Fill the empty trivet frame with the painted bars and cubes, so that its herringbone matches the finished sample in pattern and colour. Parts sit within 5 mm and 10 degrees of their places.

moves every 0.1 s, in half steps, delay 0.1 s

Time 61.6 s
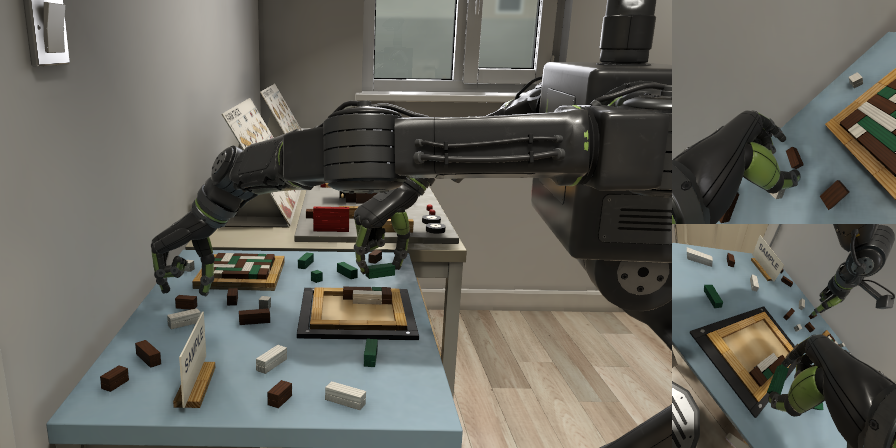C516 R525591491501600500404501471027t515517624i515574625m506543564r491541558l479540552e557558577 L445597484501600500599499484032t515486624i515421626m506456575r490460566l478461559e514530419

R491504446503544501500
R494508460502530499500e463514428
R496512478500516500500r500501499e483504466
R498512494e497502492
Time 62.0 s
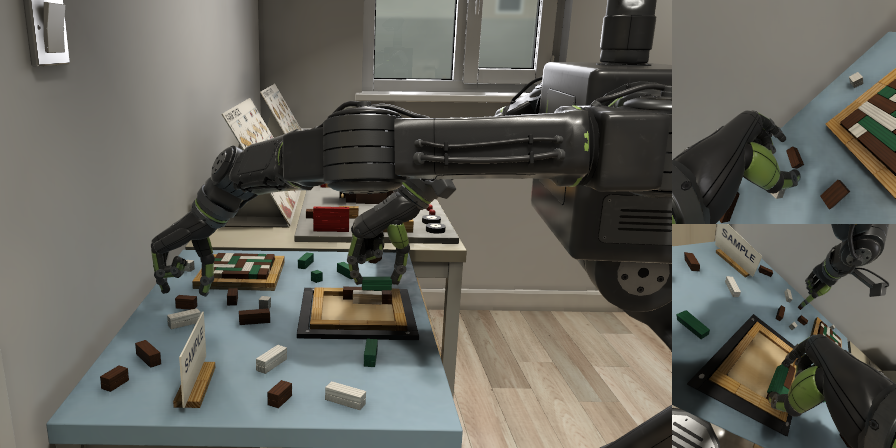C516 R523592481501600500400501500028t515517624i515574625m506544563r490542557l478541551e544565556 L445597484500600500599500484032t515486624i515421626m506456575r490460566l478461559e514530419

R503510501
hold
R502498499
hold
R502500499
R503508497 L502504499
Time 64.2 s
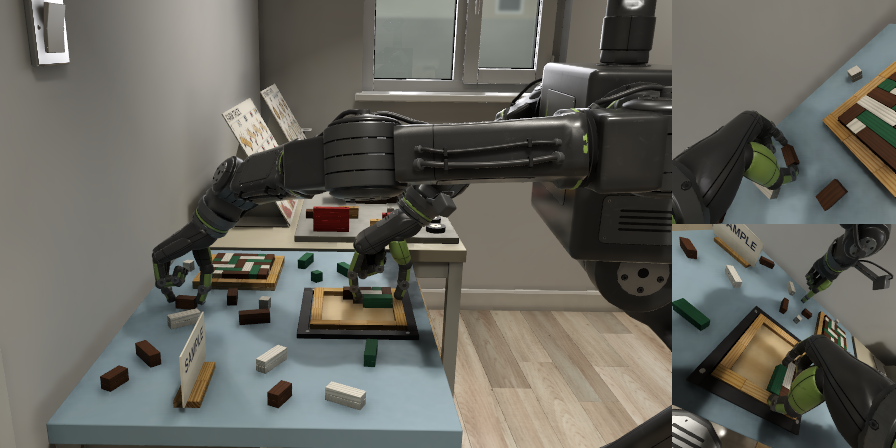C516 R524599482500600500400500500036t515512624i515581626m506545564r490542557l478541551e547567557 L445601484500600500599500484020t515478624i516430626m506456574r490460566l478461559e515533420

Rm500500506r500499504l500499504 Lt500496500i500506500
Rm500500505r500501503l500500503 Lt500497499i500504499r500500499
Rr500500502l500500502 Lt500493498i500507497m500500497r500500498l501500498
Rr500499503 Lt500488497i501511496r500500497
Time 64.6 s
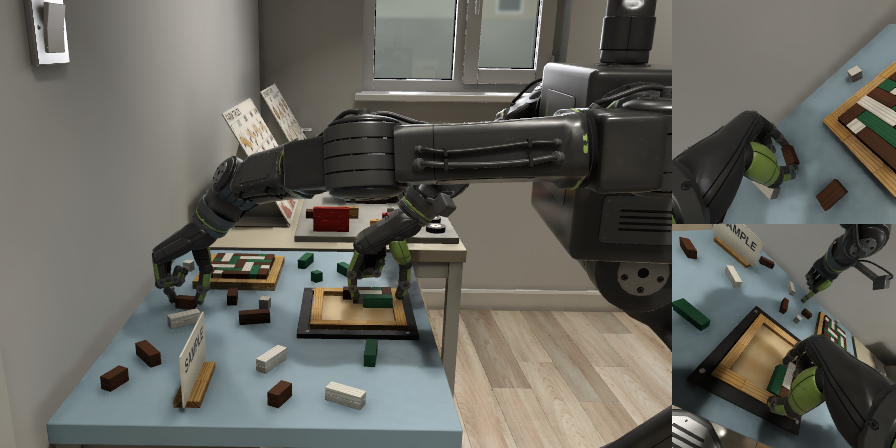C516 R524599482500600500400500500037t515511624i515583626m506544573r490541563l478540557e547567557 L445601484500600500599500484017t515477625i515433626m506456575r490460566l478461559e515533420

R500494500t500506500i500494500l501499502 Lm500500497r500500497l501500497
R497478503t500512500i500488500 Lt501488498m500500497r500500497
R488460513500496500500i500488500 Lm500500497r500500497l501500498
R463454539500490500500t501500500i500498500 Lm500500497r500500497l500500498
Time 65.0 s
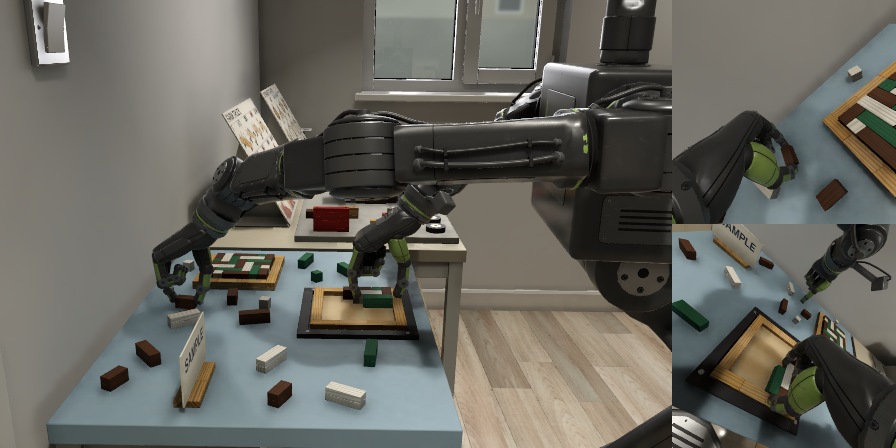C516 R524597482500600500400500500029t515516624i515577626m506543574r490540566l479539559e546567557 L445601484500600500599500484016t515476624i515434625m506456571r490460563l479461557e515533420

R443460564500486500500t501504499i501494499m500500499r500500499l500500499e525448578
R430468577500482500500t500502500i500496500m500500501r500500501l500500501e538446586 L503498501m500500497r500500497l500500498
R427470578498480501500e546452579 L504494500
R427474578498478501500t499503500m500500501r500500501l500500501 L508478499m500500497r500499497l500499498
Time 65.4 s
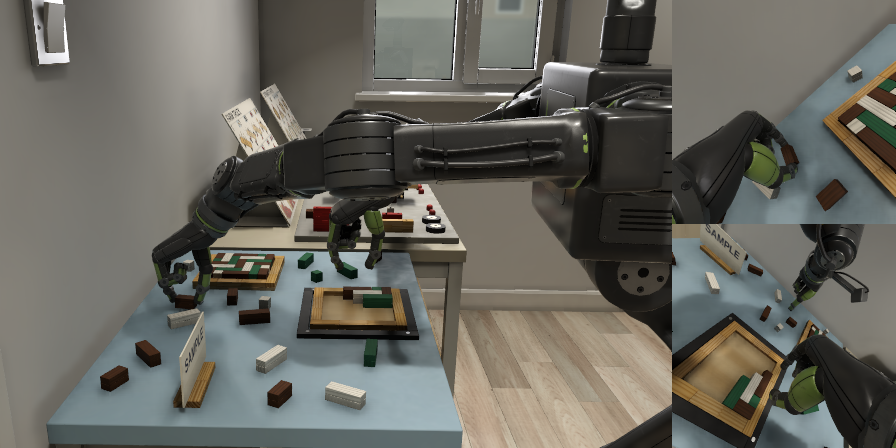C516 R512589494501600500400501490019t516522624i516569625m506543574r490540566l479539559e550557570 L445601484500600500599500484016t515476624i515434625m506456568r490460560l479461554e515533420

R427474578501476502500t500503500i500496499m500500499r500500499 L516462496
R427474578501474502500t501507499i501492498m500500497r500500497l500500498 L547456493m500500497l500499498
R428474578500474500500t500501500i500501500m500501500r500500499l501500500 L580460492500498500500
R430476577500476500500m500500501r500500501 L598470489500496500500m500499498r499499499l500499499
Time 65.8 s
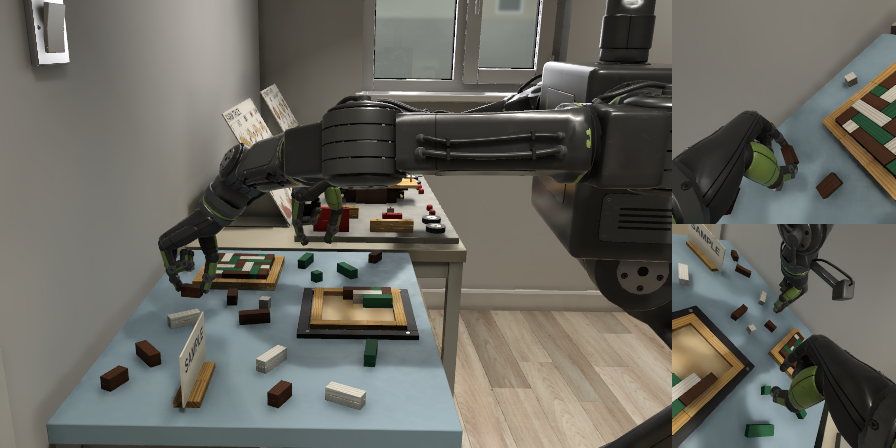C516 R498585509501600500403501475015t515525624i515566625m506543574r490540566l479539560e559549582 L448596484500600500599500484016t515476624i515434625m506456565r490459557l479460552e514527415

R431476574501478502500l500500501 L605480491500494500500
R438480568501482502500 L605490491500494500500
R443482559501486502500 L605496491499494498500r500498499
R455486546501488502500 L605498489499494498500
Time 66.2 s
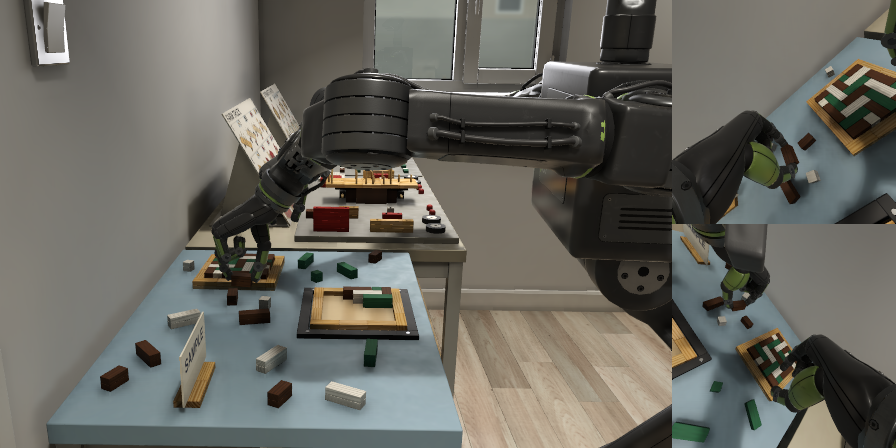C516 R480579527501600500409501458015t515526624i516568625m506543574r490540566l479539560e561544585 L471590482499600500599501488016t515476624i515434625m506455562r490458556l478459551e515521406

R466486536501492502500 L605498489499494498500
R477488524 L607498490499494498500
R486492514 L605498491499494498500e500490513
R494496507e495496498 L604500492
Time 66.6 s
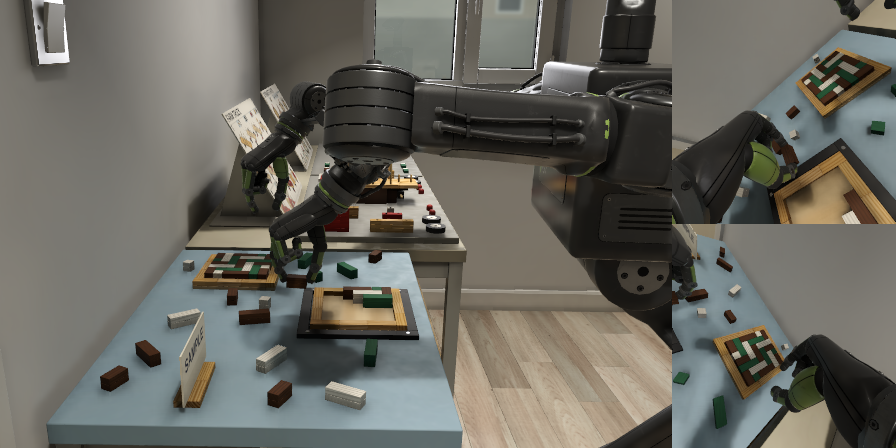C516 R472577536500600500412500453015t515526624i516568625m506543574r490540566l478539560e558543583 L494590480499600500600501493016t515476624i515434625m506455562r490457556l478459551e515519404

Re498492501 L599500491499496498500
L589500493500496500500
L578502492500496500500
L564504494
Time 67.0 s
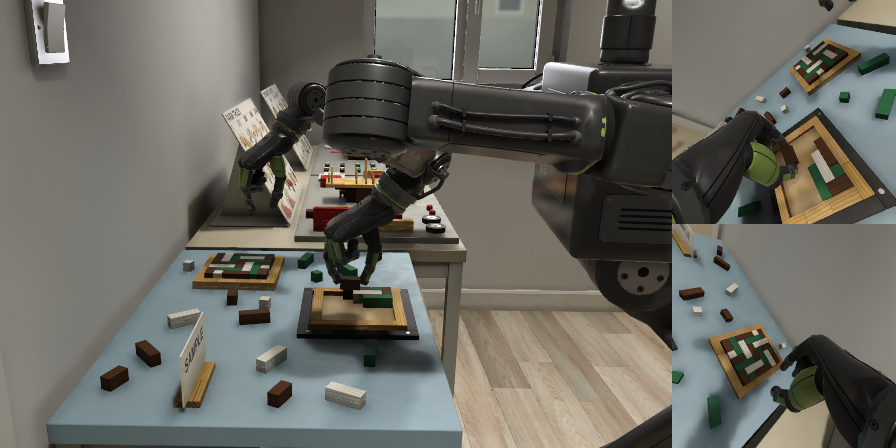C516 R471577537500600500412500453015t515526624i516568625m506543574r490540566l478539560e558542583 L512590478499600500600501495016t515476624i515434625m506455562r490457556l478459551e515518408

L547506495497498499500
L526510497
L512514498
R501498497
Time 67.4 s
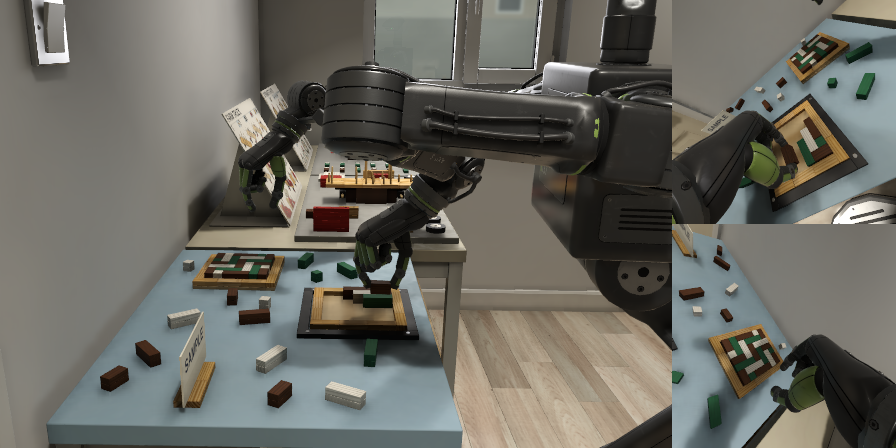C516 R471577537500600500412500453015t515526624i516568625m506543574r490540566l478539560e558542583 L524592477499600500600501497016t515476624i515434625m506455562r490457556l478459551e514520413

hold
L501500497
hold
hold
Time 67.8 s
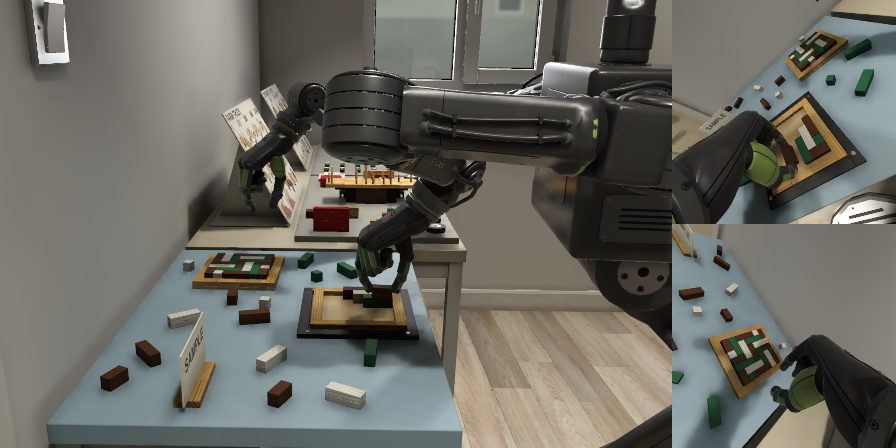C516 R471577537500600500412500453015t515526624i516568625m506543574r490540566l478539560e558542583 L525593477499600500600501497016t515476624i515434625m506455562r490457556l478459551e514521414

L502510499
L500522500500502500500
L500522500
L503514501
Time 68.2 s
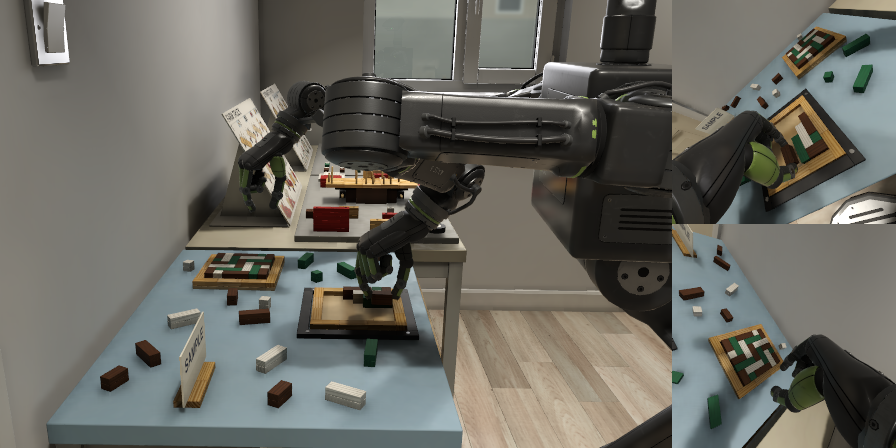C516 R471577537500600500412500453015t515526624i516568625m506543574r490540566l478539560e558542583 L525596477500600499600500497016t515476624i515434625m506455562r490457556l478459551e514523414

L508508504
L508504505
hold
hold
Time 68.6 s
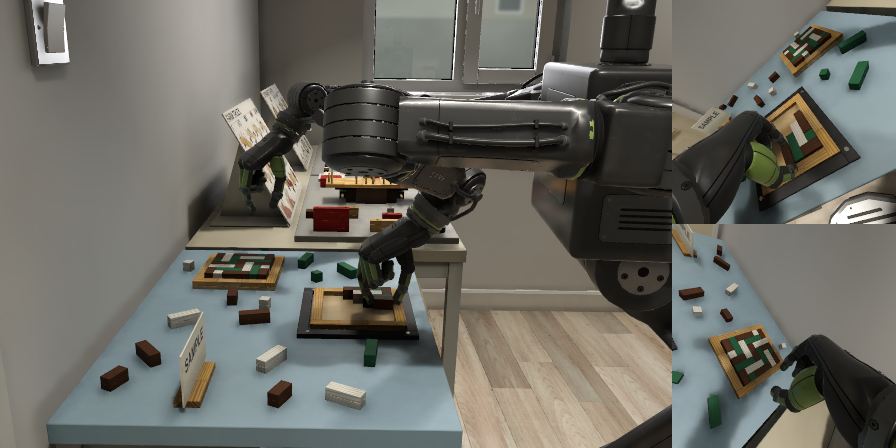C516 R471577537500600500412500453015t515526624i516568625m506543574r490540566l478539560e558542583 L526599478499600499600501497016t515476624i515434625m506455562r490457556l478459551e514524416

L502498499t500489497
hold
hold
hold
Lt500495499i501506499
